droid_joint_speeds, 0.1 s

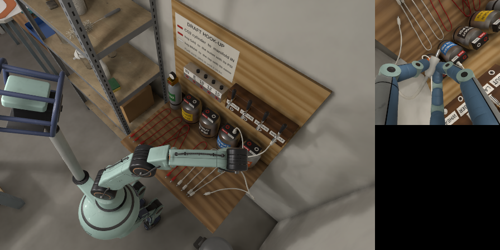R joints 55 27 48 31 104 -72, 397 -357 449, 24 29 -92, 87 35 34, 6, tips 0 -23 145, 6 1 147, -4 2 146. Torso joints 227. Base. Camera 4 -505 1444, 36 33 -87, 68 -74 0

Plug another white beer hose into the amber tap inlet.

[0.08, -0.31, 0.40, 0.26, -0.51, 1.04, 0.74, 0.000, 0.000, 0.000, 0.000, 0.000, 0.000, 0.000, 0.000, 0.000, 0.000, 0.000, 0.000, 0.00]
